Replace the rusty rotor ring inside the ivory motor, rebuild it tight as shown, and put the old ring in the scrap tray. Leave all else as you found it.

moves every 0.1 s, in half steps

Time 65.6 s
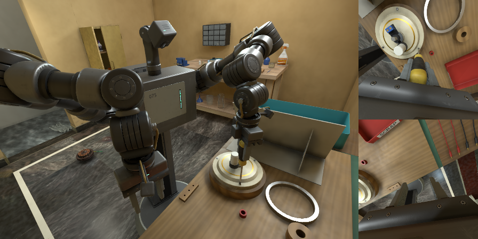C528 R477597326500600500417500444056e417514336 L552601371500600500526500403029e579517424

L501508496498372500500e500504498
L503508497498372500500e500502498
L503508497500372500500e502506498
L505506497500380500500e507510497
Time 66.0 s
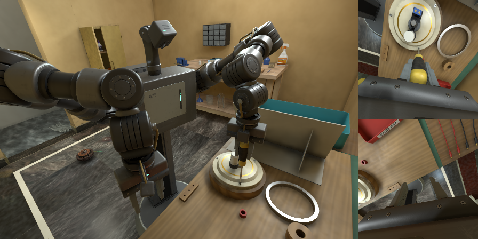C528 R477597326500600500417500444056e417514336 L552601370501600500590500456029e579516424

L502498498500420500500
L502490500500472500500
L502488500500540500500
L500490502500594500500
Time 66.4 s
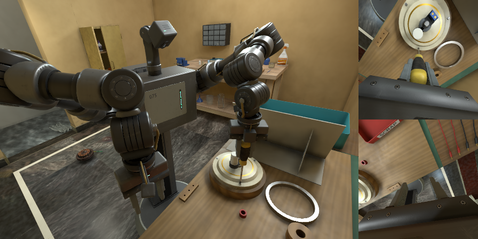C528 R478597326500600500417500444056e417514336 L552600370500600500598500479029e579516424

L497496503500624500500
L497498503500630500500
L502498502500632500500
L502500500500632500500e484476509
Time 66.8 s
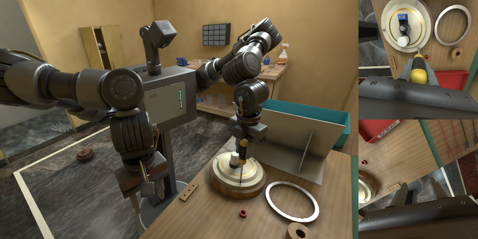C528 R477597326500600500417500444056e417514336 L552600370500600500547500412029e577513426

L502500502500632500500
L500498502500632500500
L502498502500634500500e480476508
L502500500500632500500
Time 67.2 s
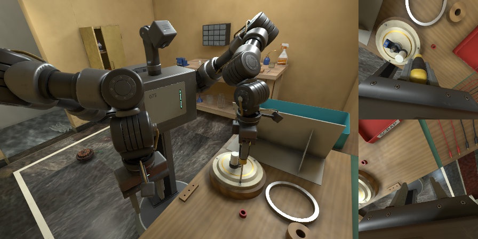C528 R477597326500600500417500444056e417514336 L552600371500600500460500408029e574508427

L504500501500632500500
L502498500500632500500
L502498500500632500500
L500498500500632500500e491492502
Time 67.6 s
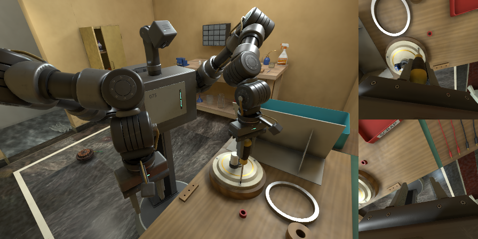C528 R477597326500600500417500444056e417514336 L553600371500600500403500474029e570505428

L500500498500630500500e502502498
L502500498500630500500e505506497
L502500498500632500500
L500500498500632500500e498500500
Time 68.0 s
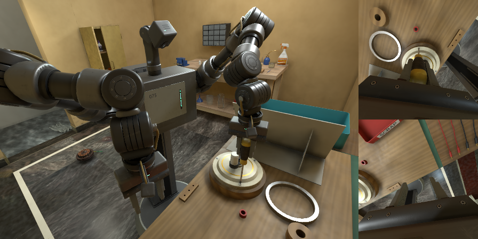C528 R478597326500600500417500444056e417514336 L553600370500600500419500559029e570505428

L498498500500632500500e497500497
L498498500502632500500e497500497
L500500498502634500500e498502498
L500502498500626500500
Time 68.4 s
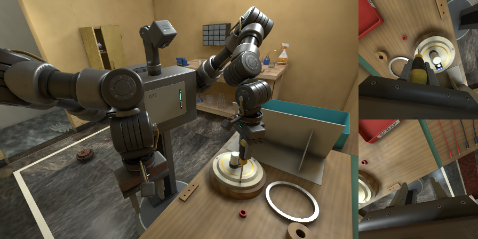C528 R477597326500600500417500444056e417514336 L553600370500600500496500600029e569505428

L498510500500582500500
L498516500500530500500
L500516500500482500500
L502510500500448500500
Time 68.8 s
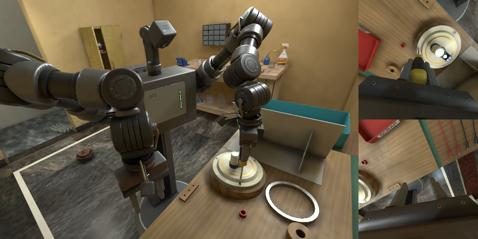C528 R477597326500600500417500444056e417514336 L553601370501600500527500596029e569505427

L502508500498414500500
L502508500498390502500
L502508502498376502500
L502508502498372502500
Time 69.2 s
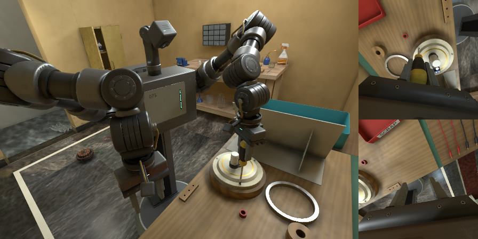C528 R477597326500600500417500444056e417514336 L553601370501600500461500592029e573508427

L502508500500372502500
L502508500500372502500
L500508500500370502500
L500508502498370500500e520522494
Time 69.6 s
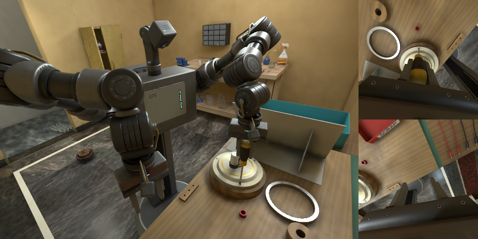C528 R477597326500600500417500444056e417514336 L553601371501600501405500531029e577513426

L500508502498372500500e513514497
L500508500498372500500e513516497
L498508500498372500500e513522495
L498508498498372500500e513520495
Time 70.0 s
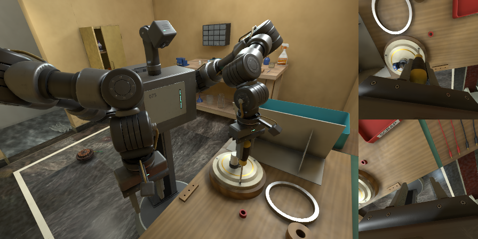C528 R477597326500600500417500444056e417514336 L552601371501600500414501448029e579516425

L500508498498372502500e509514496
L500508498498370502500e502502500
L500508498498372502500e504506499
L501508496498372500500e498500498
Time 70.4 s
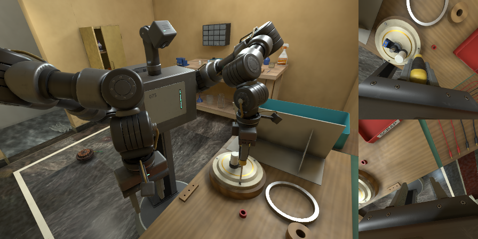C528 R477597326500600500417500444056e417514336 L552601371500600500483500401029e580517425

L501508496500372500500e501504496
L501508496500372500500e498502498
L501508496498372500500e502506498
L502508498498372500500e502506498
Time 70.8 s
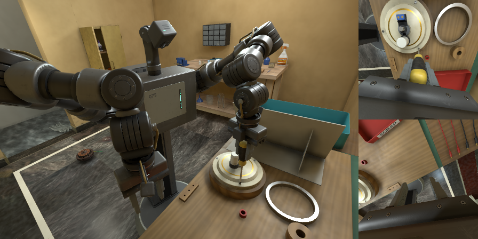C528 R477597326500600500417500444056e417514336 L552601370500600500563500423029e579516424

L503508497498372500500e502504498
L503508497500380500500e505508497
L503508497500418500500e505508497
hold
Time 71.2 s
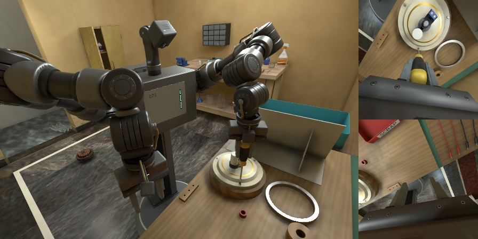C528 R477597326500600500417500444056e417514336 L552601370500600500599500486029e579517424

L502508500
hold
hold
L502498500
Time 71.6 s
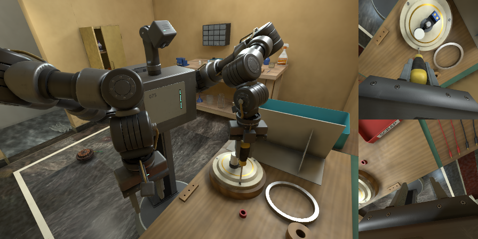C528 R477597326500600500417500444056e417514336 L552601370501600500599499490029e579517424

L502490500500506500500
L502488500500548500500
L500490502500596500500
L497496503500624500500e484476509
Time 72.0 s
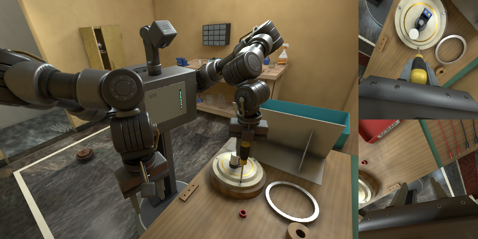C528 R478597326500600500417500444056e417514336 L552600370500600500592500460029e578515425

L497498503500632500500
L502498502500630500500
L502500502500632500500e482474508
L502500502500632500500
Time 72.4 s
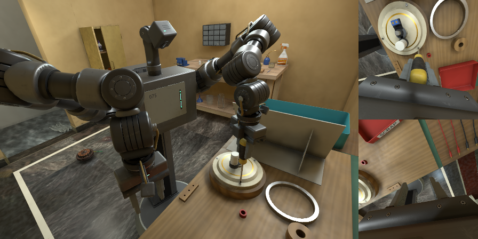C528 R477597326500600500417500444056e417514336 L552600370500600500527500404029e575510427

L502498502500632498500
L502498502500632500500
L502498500500632500500e476476507
L502500500500632500500
